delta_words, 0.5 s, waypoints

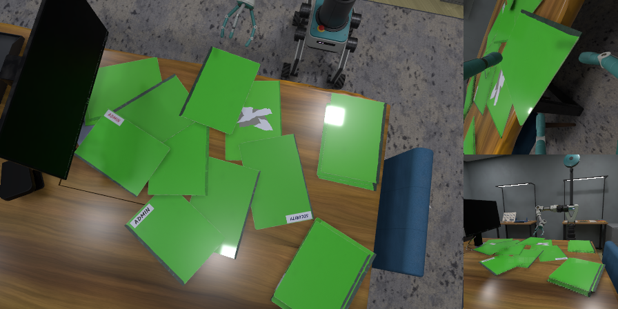R 16 1359 881, -35 44 -83, 17 90 40, 124, tips 0 -68 200, 59 34 199, -60 34 200. Base. Camera 1418, 1 97 25, 100 -1 0

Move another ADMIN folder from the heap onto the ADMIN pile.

R right 17 down 53 near 40 tipnear 8 ccw 1 tipleft 3 close 44t500524500i479488500m520489500 B500500500
